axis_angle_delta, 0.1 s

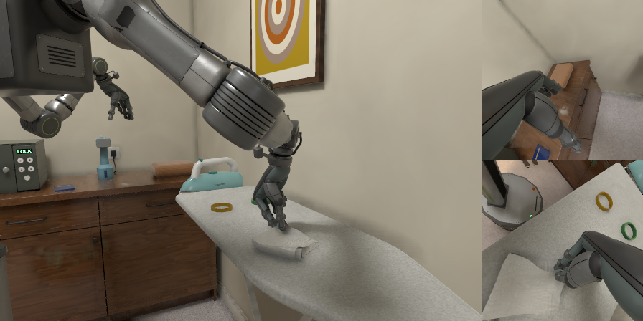R 313 -593 908, -24 -40 -88, 44 76 -47, 0, tips 18 44 149, 28 59 149, 7 58 150, -12 51 66, -26 49 60. L 729 265 1195, 0 0 -100, -100 0 0, 114, tips 18 13 147, 25 -124 148, 5 -124 149, -15 -125 145, -33 -123 122. Camera -483 -795 1205, 92 35 -15, 35 -93 -1

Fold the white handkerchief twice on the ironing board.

right position: -0.4 0.0 0.0; rotation: -0.11 -0.17 -0.98 2.0; thumb: 0.2 1.6 -0.5; index: -0.2 -0.8 -0.3; middle: 0.0 -0.8 -0.4; ring: 0.0 0.1 0.0; little: 0.1 -0.1 0.1
left position: 0.0 0.0 0.0; rotation: -0.73 -0.69 0.06 0.1
